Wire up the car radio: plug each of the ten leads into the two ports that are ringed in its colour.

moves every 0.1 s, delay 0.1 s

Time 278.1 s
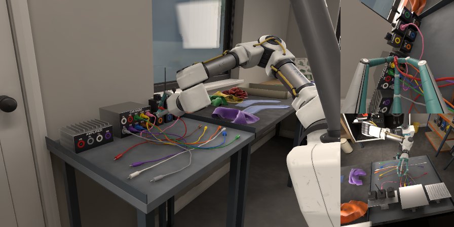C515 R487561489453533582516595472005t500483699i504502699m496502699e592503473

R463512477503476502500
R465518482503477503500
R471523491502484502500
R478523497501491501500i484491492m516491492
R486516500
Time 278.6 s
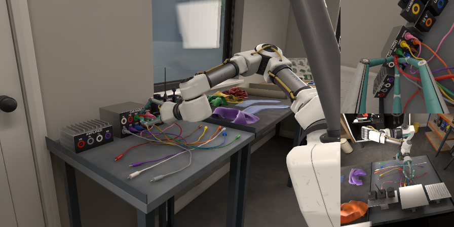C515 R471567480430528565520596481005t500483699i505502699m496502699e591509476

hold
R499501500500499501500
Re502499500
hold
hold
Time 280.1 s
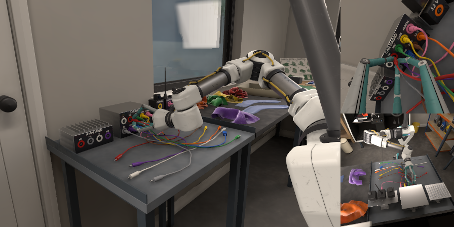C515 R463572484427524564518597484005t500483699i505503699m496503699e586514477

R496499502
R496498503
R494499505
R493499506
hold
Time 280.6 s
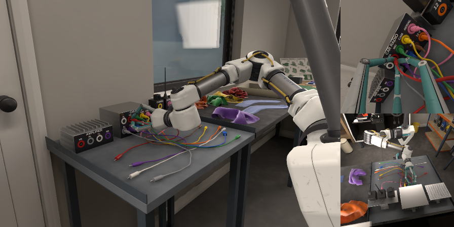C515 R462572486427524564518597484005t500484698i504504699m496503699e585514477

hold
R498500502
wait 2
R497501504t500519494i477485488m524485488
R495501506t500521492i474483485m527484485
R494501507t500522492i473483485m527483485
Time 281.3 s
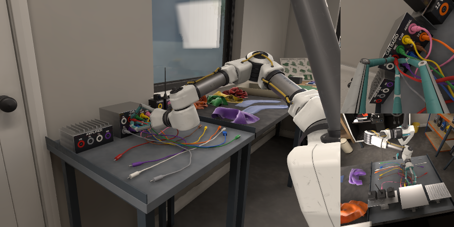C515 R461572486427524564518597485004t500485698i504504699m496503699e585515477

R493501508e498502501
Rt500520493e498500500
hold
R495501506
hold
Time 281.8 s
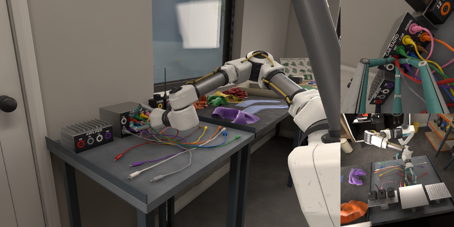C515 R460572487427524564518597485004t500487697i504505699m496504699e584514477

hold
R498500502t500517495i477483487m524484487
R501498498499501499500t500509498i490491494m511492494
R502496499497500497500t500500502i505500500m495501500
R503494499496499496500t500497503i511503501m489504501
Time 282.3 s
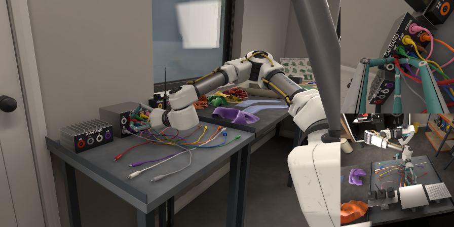C515 R460572487427524564518597484005t500486697i504505699m496504699e584514477

R508494495i512503501m488504501
R512497490498500498500t500498501i511503501
R515500487m498501500e507496500
R513502488i504502500m501500500
R509501491
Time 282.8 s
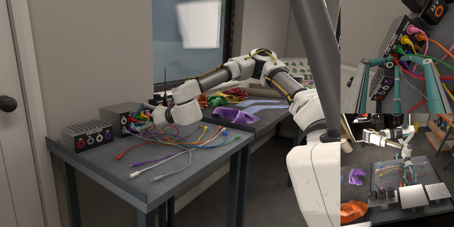C515 R464572484428529563522596481024t500482700i517509700m484509700e588512477

Rt500501500
Rt500501499i499500500
Rt500504499m503499500
Rt500506500i496498500m505498500
Ri496498500m505497500
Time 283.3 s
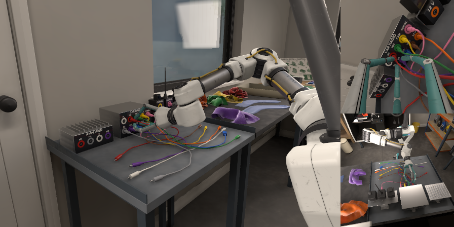C515 R466572483428529563522596481019t500486699i517510700m488507700e588511476

Rt500499500i496498500m504497500
Ri496497500m504497500
Ri496497500m504497500
Ri496497500m505498500
Ri495497500m505498500
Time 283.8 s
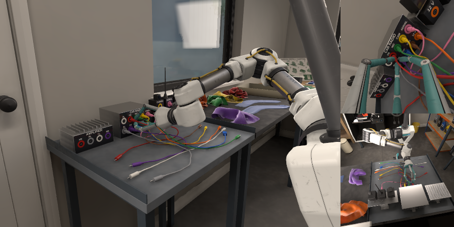C515 R466572483428529563522596481010t500485699i511506700m494503700e588511476

Ri495497500m505497500
Ri495497500m500499500
Ri495497500
R500499499t500501500i498499499m504498499
Rt500508497i491494495m513493495
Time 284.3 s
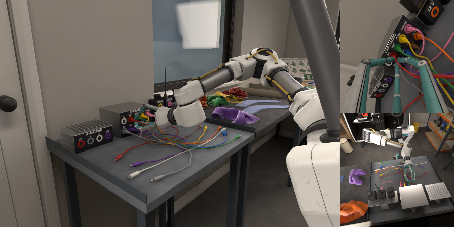C515 R466572483428529563522596481004t500485700i505503700m495502700e588511476

Rt500515495i483490491m521489491
Rt500515494i481489490m521488489
Rt500511497i485491493m517491492
R499498499
R498498500t500511497
R496498502
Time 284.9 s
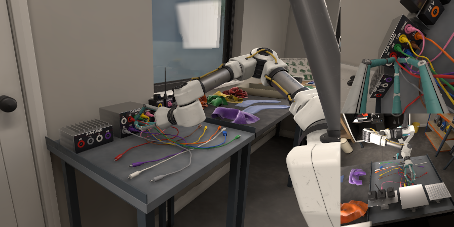C515 R466572482428529563522596481001t500488698i505503699m497500700e588511476

R495499504t500512495i482490491m520490490
R493499506t500514495i480488490m522489489
R492500507t500515495i478487489m524487488
R491499508
R491500510500500500500m524486487
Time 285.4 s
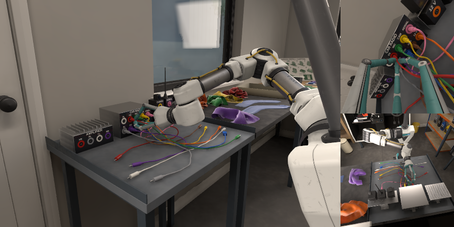C515 R465571483428529563522596481000t500491697i504505699m497502700e588512477

R490500511
hold
hold
R492501510
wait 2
R491501512
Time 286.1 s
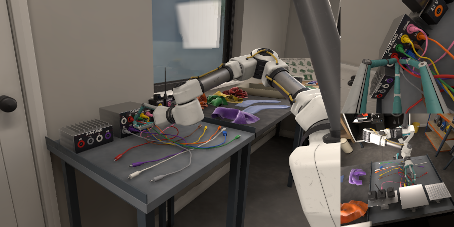C515 R464571483427529562522596481000t500492696i502507699m497502699e588512477

R491502514
hold
Rt500509498i485485491m522488490
R494502512t500505500i490488494m517491493
Rt500500501i495491497m511494496
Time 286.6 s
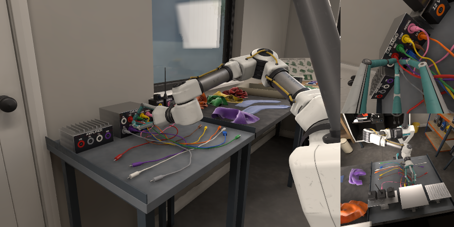C515 R463571484427529562522596481001t500492696i502507699m496502699e588513477

hold
R495502511
R498501506
R502500500e500498499
R504499498e500498499
R504498498t500503500i493491496m513494495e500498499
Rt500505499i492491495m514495494e500500500
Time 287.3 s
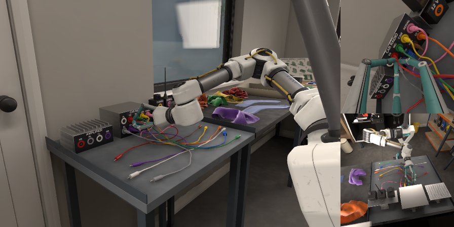C515 R464572483428529563522596481001t500489697i502505699m495499700e588512477

Rt500507499i490491495m516495494
R502498499t500508498i489490494m517494493
Rt500508497i488489493m518493492
Rt500510496i486488493m520492491
Rt500511496i488489493m521492490
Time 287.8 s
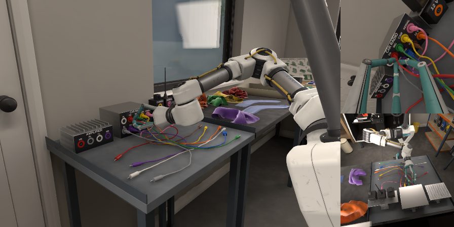C515 R464571483428529562522596481000t500490698i499504697m496497699e588511476

Rm520494491
R502499501t500506498i498494497m512499495
Rt500498501i510501501m498507499
Rt500493502i517505503m489512501
Ri518505503
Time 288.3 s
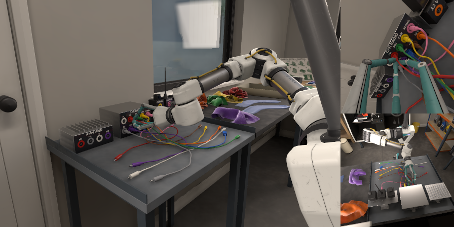C515 R464571483428529563522596481004t500488699i504506698m494501698e588511476

Rt500494501i515504502m491507501
Rt500498500i510503501
Rm499501500
R500498498t500501500
R500494497i501501500
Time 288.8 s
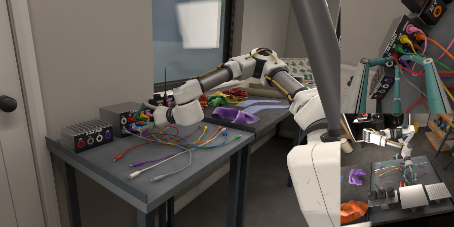C515 R465571483428529563522596481024t500482699i519509700m485509700e588511476

R500491497i500501500
R500492497i499500500
Ri498499500
Ri497498500
Ri497498500
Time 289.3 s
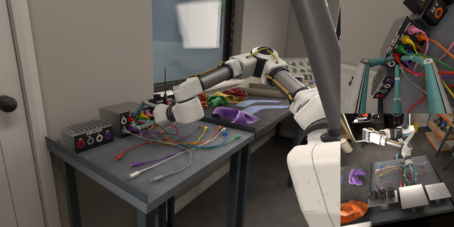C515 R465569483428529563522596481024t500483699i518510700m485509700e589510476

Ri497498500
hold
R503496498i498499500
R512486495500501500500
R523478493499503499500e518487497
R535475493497509496500
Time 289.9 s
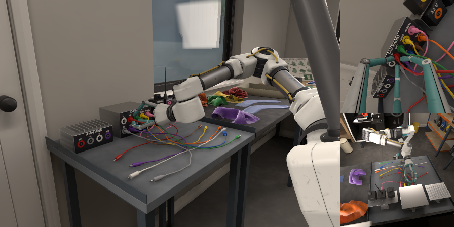C515 R466568483428529563522596481020t500483699i514508700m485509700e590510476

R542479495494515494500i501500500
R546485498492519493500
R548490500491521493500e508495499
R549494502491521493500e506502502
R549498503491521494500
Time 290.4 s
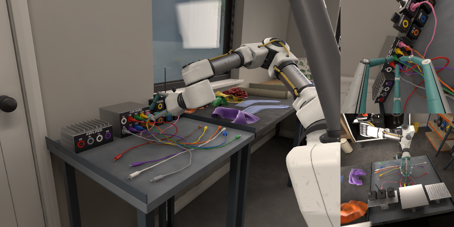C515 R487561482447541574523591466021t500483699i515508700m485509700e597503474

R548501505491521494500
R548502505491521495500
R548503506490521496500
R548505507490521496500
R548506508489521497500e517505505
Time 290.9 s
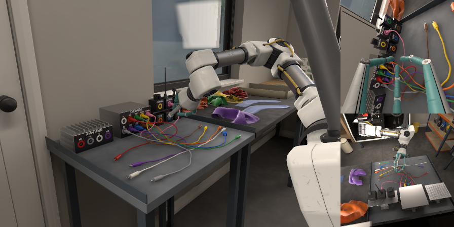C515 R508563485472554579517584449021t500483699i515508700m485509700e601503474

R548507508489521498500e520504504
R548508508489521499500e523504504
R548509509489521499500e525508506
R547511510489521499500e526512508
R547513510489521500500e528516509
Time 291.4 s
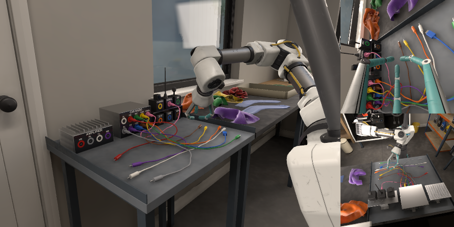C515 R530567489498567574501574433021t500483699i515508700m485509700e610505476

R547514510490521501500
R545515510490520502500
R541515509491518502500
R534514507492515502500
R521509504495510501500
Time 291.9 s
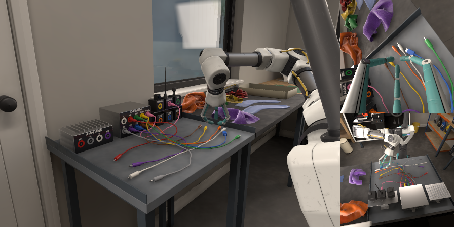C515 R553575493518579558476561425021t500483699i515508700m485509700e625514480

hold
hold
hold
hold
R505501509501498500500
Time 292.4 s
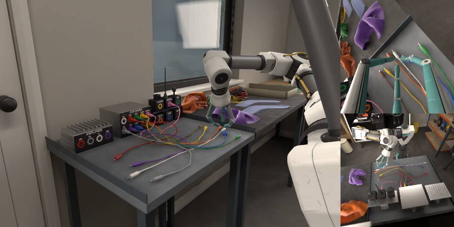C515 R557577494521581554471558424021t500483699i515508700m485509700e627516481

R510504519501497500500
R513509524500496500500
R511513521500497500500
R506515513e513510501
R503515505e507506501
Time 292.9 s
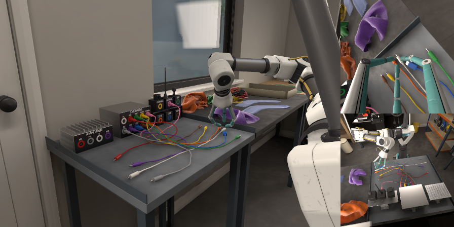C515 R560580501519581555473558423021t500483699i515508700m485509700e633520481

R501512500501499500500e502505501
R500510498
R500508498
R500505499
R500504499i500502500
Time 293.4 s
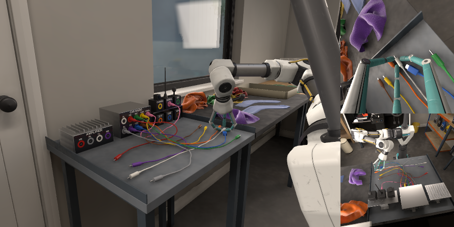C515 R561586503518581556474559423019t500483699i515506699m486507699e634522482

Ri500504501
Rt500503500i497502501m502502501
Rt500505500i496502501m504501501
Rt500505500i496501501
Rt500501500i496501501m504501501
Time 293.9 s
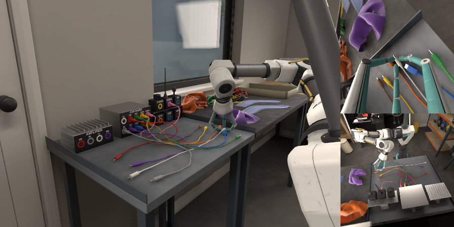C515 R561586502518581556474559423013t500486700i512503699m488504699e634522482

Rt500504499i496501500m504501500
Ri495501499
Rm504501499
hold
hold
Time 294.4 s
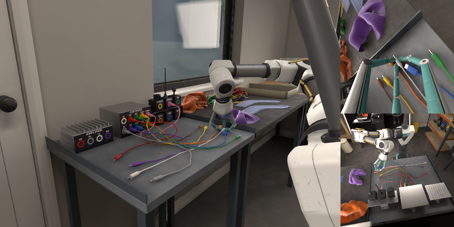C515 R561586502518581556474559423011t500487700i511503699m489503699e634522482

hold
R501481502499503500500
R503462505499507500500
R507454511498512501500
R511463516498516501500
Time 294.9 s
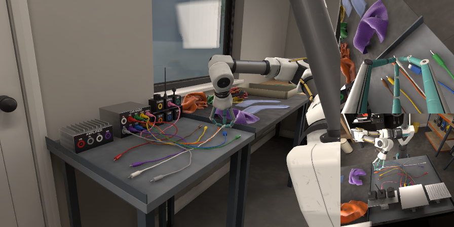C515 R562580504521581554471558424010t500490699i511505699m489505699e634521481

R514481522498519501500e498496499
R514496524498519501500
R513510519498516501500
R510521514499512501500
R506519508500507501500
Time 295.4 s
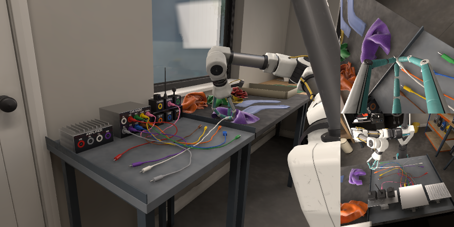C515 R568575512532584544451555432010t500490699i511505699m489505699e634519481

hold
hold
hold
hold
hold
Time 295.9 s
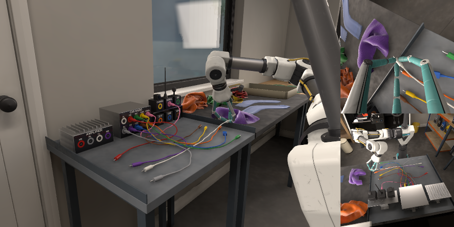C515 R569579514534584543448555434010t500490699i511505699m489505699e634522482

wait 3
R498503496506502495500i498500500m502500500
R496507494512505490500t500501500i499500500m500500501e471490502
R493510493516506486500t500499500i501501500m499501500e457481500
R493511493517507484500t500499500i502501500m499502500e449475496
R495510495516507484500t500500499i502502499m498502499e447474493
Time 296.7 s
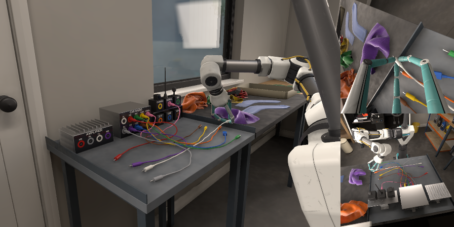C515 R568580513545573551451568446014t500485700i512505700m488505700e622516481

R497509496516507485500t500501499i503502500m497502500e447475490
R498506498511505490500m498501500e462484492
R500503499506502495500t500505498
hold
R501500499t500502499i497500500m503500500
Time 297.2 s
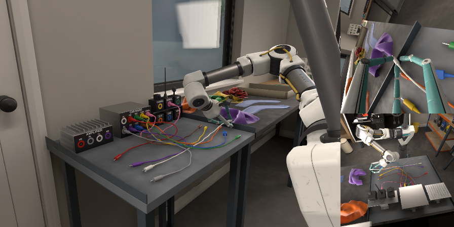C515 R568582513560554559461584462021t500481700i515507699m486507699e608509478

Rt500500501i495499500m504499500
Rt500499500m504499500
Ri496498500m504498500
Ri496498500m504498500
Rt500501500i496498500m504498500
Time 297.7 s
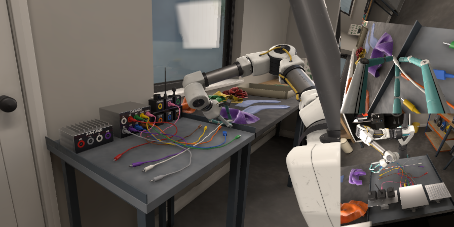C515 R568582513560554559461584462015t500479699i509505699m491505699e608509478

Rt500500501i496498500m504498500
Rt500500501i496498500m504498500
Ri496497500m504498500
Rt500505498i496498498m503498498
Rt500510497i492495496m508496496
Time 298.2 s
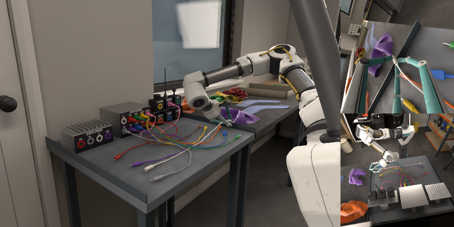C515 R568582513560555559461584462010t500478701i506503700m495503700e608508478

Rt500509497i492496496m508496496
hold
R500499498501500498500t500508498m508496497
R499498498502500497500i492496497e490497498
R499496497504500496500e487494496
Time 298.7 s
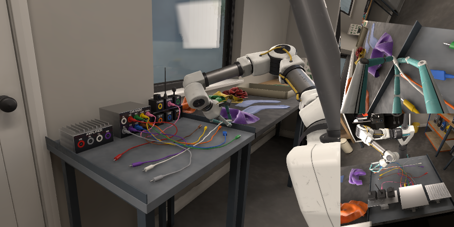C515 R568582513560554559461584462007t500480699i505502699m495502699e607508478

R499492497504500496500e487491494
hold
R500495499
hold
R500498499
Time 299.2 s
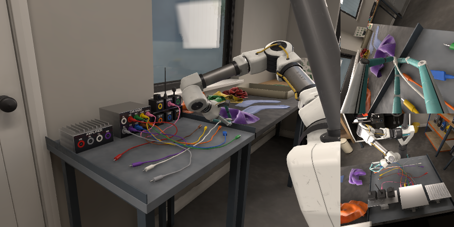C515 R568580513562549561465587466006t500482699i505503699m496502699e603505476

hold
R499497498501499500500t500508498i490494496m510494496
R492493493501492499500t500513496i484491493m515491493
R483487487502485499500i483490492m516491492
R472480481502479499500t500513496m517491492
R464477478503478498500
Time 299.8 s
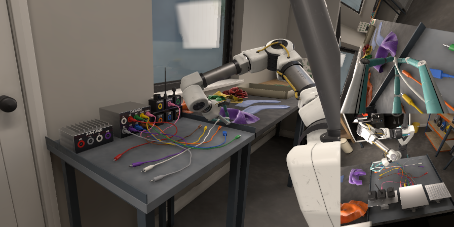C515 R563577510554547570471588463005t500482699i504503699m496502699e603502474

R459477476503477498500
R456479475503477498500e483483485
R455481475502477499500e485483484
R455482475502477499500
R455484475503477499500
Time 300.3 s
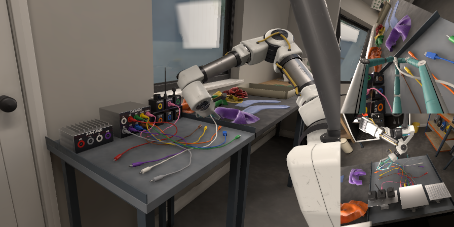C515 R542568501527543586487590459005t500483699i504503699m496502699e596494467

R454486476503477500500
R454488476503477500500
R454489476503477500500
R453491476503477500500e491503501
R453492477503477501500i482490491e492507504
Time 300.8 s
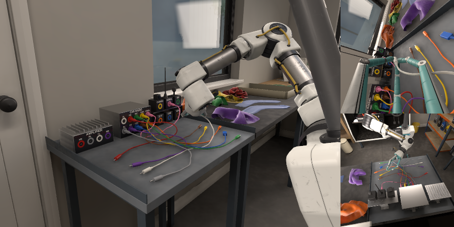C515 R522563493500539592500592461005t500483699i504503699m496502699e591491463

R453494478503477501500t500513496i483490492e493506504
R453495479503477501500e494510507
R452496479503477501500e495514511
R452498480503477501500e496518514
R451500481503476501500e497524518
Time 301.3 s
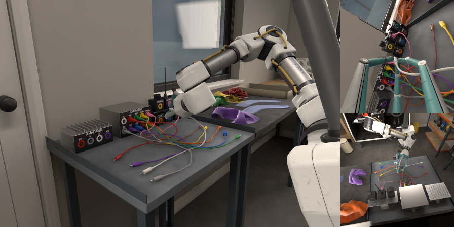C515 R499561483468535588512594467005t500483699i504503699m496502699e588494464

R451501481503476502500e497524517
R452504482503476502500e498521515
R452507485502477502500e498518512
R453512487502477502500e497517510
R456517491502479502500e496521512
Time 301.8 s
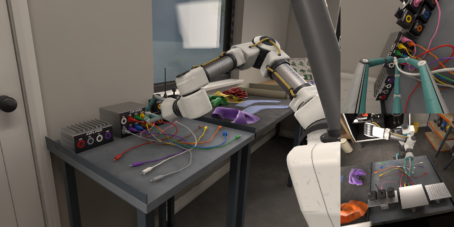C515 R476563475439531573520595476005t500483699i504503699m496502699e586501470

R464522497502485502500e491521510
R474522501
R485516502
hold
hold
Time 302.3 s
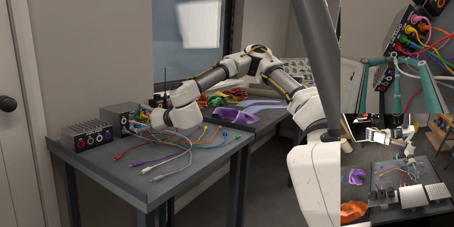C515 R462571474428529563522596481005t500483699i504503699m496502699e581508473

hold
hold
hold
hold
R495501502502500502500
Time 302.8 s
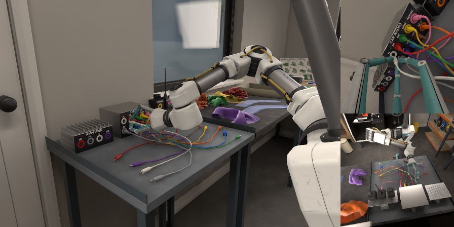C515 R462571474428529563522596481005t500483699i504503699m496502699e581509473

R491504505503499504500
R489505507
R491502507502499502500
R493498505
R495498504
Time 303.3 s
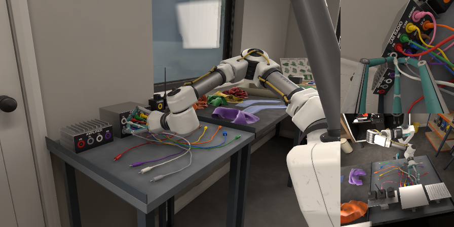C515 R458572477426524563518597484005t500483699i504503699m496502699e579512474

R495499503
R496499502
R496499502e497500500
R496499502
R495499504
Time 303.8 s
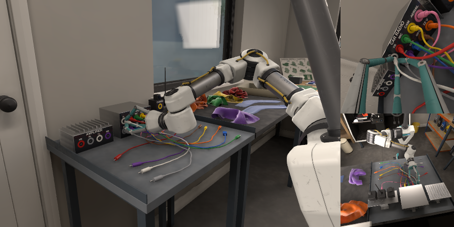C515 R456572479426524563518597484005t500483699i504503699m496502699e579512474

R494499505
R495499504
hold
hold
hold
R497500503t500518494i476485487m524486488
